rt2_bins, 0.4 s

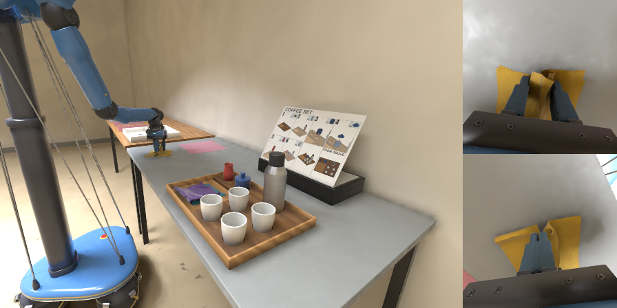R 443 40 843, 0 0 -100, -88 48 0, 2. L 491 131 821, 1 0 -100, 88 -48 1, 36. Base. Camera 106 -1315 1233, 53 80 -30, 84 -55 2

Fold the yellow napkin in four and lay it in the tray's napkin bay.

0 128 128 128 128 128 128 253 128 129 128 128 128 128 192 128 128 128
